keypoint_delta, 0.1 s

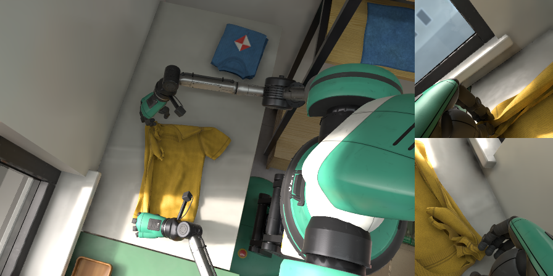R -171 1115 461, 13 99 4, -91 14 -40, 33, tips 15 23 124, 21 71 125, 4 70 125, -12 71 121, -28 73 109. L -216 1172 115, -37 93 6, 92 37 -15, 0, tips 15 -38 125, 22 -52 126, 6 -51 126, -13 -47 122, -27 -49 110. Base. Camera 1199, 0 94 33, 100 0 0

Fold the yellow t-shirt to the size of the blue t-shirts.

R509500497503499488506500505t500500500i500501500m500500500r500501500l500500500 L500500500t507453471i496530484m499514492r500500500l499499500 B500500500
